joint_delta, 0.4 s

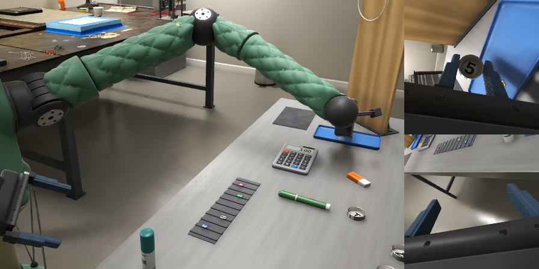R joints 42 21 -37 144 -130 85 46, 522 71 74, 41 78 -47, 71 -59 -37, 110. L joints -37 117 11 79 -122 88 30, 677 974 54, -23 85 -47, 21 -42 -88, 39. Torso joints 399. Camera 1156 -171 540, -64 64 -42, 70 71 1

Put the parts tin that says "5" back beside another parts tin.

L529493551561515495598490
